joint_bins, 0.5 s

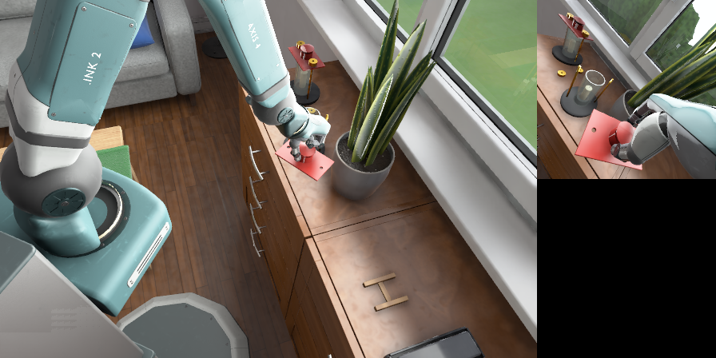R joints 36 26 133 -16 2, 455 -252 182, -1 2 -100, 80 -61 -2, 17, tips 15 24 124, 15 67 125, 7 44 63. Torso joints 763. Base. Camera -89 -353 810, 56 20 -80, 37 -93 3

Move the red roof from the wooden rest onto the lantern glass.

94 147 74 162 117 4 130 129 128 128 128 128 128 129 127 128 128 128 128
